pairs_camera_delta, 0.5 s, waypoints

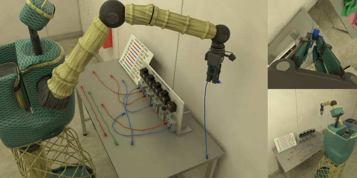R 390 -54 1325, 3 82 57, -56 48 -67, 13. Base. Camera 1368, 0 -79 -61

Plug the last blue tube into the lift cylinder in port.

position x=-64 y=+20 z=-21 rotation rx=-0.1 ry=-21.4 rz=-19.1 grip=-13 | base forward=+0 left=+0 turn_left=+0.0
